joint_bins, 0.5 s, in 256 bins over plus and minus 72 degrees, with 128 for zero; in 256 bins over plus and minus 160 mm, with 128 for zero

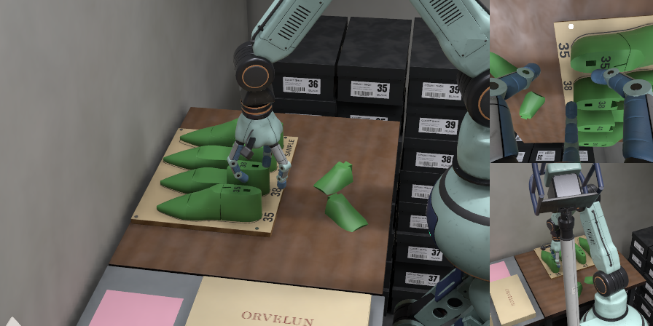R joints -10 20 115 -9 38 50, 406 58 913, -2 -7 -100, 84 -55 2, 67, tips 0 -53 147, 32 19 147, -29 17 147. Torso joints 265. Base. Camera 113 1403 1858, 20 -81 -56, -98 -21 -4

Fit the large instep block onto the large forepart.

129 116 154 130 109 59 120 128 128 128 128 128 128 128 128 128 128 128 128 128
